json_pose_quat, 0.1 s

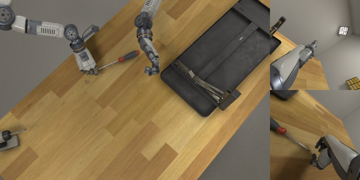R 426 95 34, -1 1 -100, 90 43 0, 11, tips 18 28 106, 18 66 108, 7 43 74, -10 40 66, -21 39 59. L 547 318 269, 82 -58 1, -58 -82 1, 0, tips 61 -97 79, 23 -69 98, 5 -71 104, -13 -67 99, -30 -60 86. Camera 956 315 1205, -33 -2 -94, 4 100 -3
{"right": {"position": [0.426, 0.095, 0.034], "rotation": [0.004, -0.535, -0.845, -0.001], "gripper": 0.011, "thumb": [0.018, 0.028, 0.106], "index": [0.018, 0.066, 0.108], "middle": [0.007, 0.043, 0.074], "ring": [-0.010, 0.040, 0.066], "little": [-0.021, 0.039, 0.059]}, "left": {"position": [0.547, 0.318, 0.269], "rotation": [0.219, 0.671, -0.208, 0.677], "gripper": 0.000, "thumb": [0.061, -0.097, 0.079], "index": [0.023, -0.069, 0.098], "middle": [0.005, -0.071, 0.104], "ring": [-0.013, -0.067, 0.099], "little": [-0.030, -0.060, 0.086]}}

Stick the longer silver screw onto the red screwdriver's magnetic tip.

{"right": {"position": [0.415, 0.125, 0.034], "rotation": [0.004, -0.541, -0.841, -0.001], "thumb": [0.018, 0.028, 0.107], "middle": [0.006, 0.044, 0.074]}, "left": {"position": [0.547, 0.344, 0.275], "rotation": [0.219, 0.672, -0.208, 0.677], "thumb": [0.057, -0.098, 0.078], "index": [0.022, -0.063, 0.094], "middle": [0.005, -0.065, 0.099], "ring": [-0.013, -0.061, 0.095], "little": [-0.030, -0.057, 0.083]}}
